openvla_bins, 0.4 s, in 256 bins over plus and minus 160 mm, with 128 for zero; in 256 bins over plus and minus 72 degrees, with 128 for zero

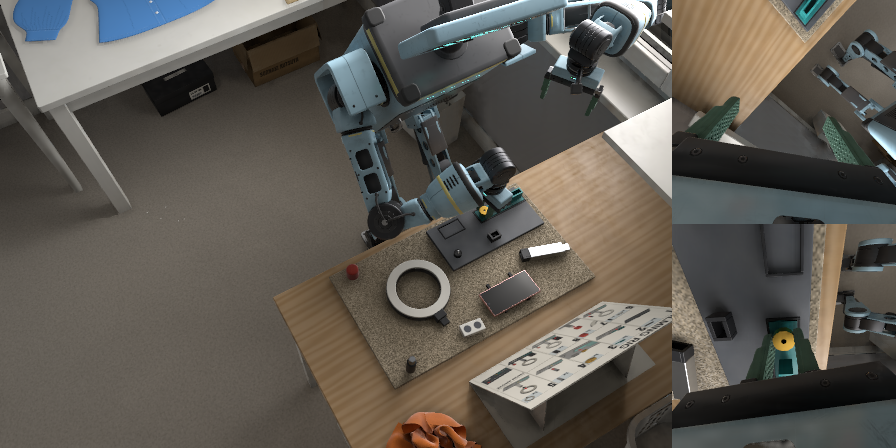R 415 -39 1696, 6 51 86, -61 -66 43, 25. L 596 -317 1576, 5 51 86, -85 -43 31, 110. Base. Camera 2267, -5 -51 -86

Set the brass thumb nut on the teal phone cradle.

128 128 128 128 129 129 93 128 128 128 128 128 128 255 128 128 128
